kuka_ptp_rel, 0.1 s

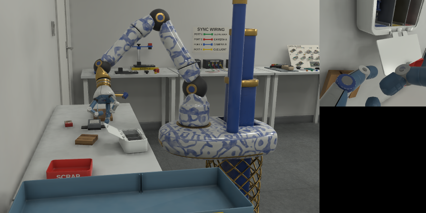R joints 35 24 31 114 33 53 -95, 466 87 88, 1 62 -78, 40 72 57, 9, tips 0 0 147, 16 9 108, -16 9 108. Torso joints 383. Base. Camera 594 1426 451, -25 -94 -22, -97 25 1

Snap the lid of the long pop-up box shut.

PTP_REL {A1 0.54, A2 2.23, A3 0.19, A4 -0.82, A5 -0.06, A6 0.50, A7 -2.31}
GRIP(9.5)
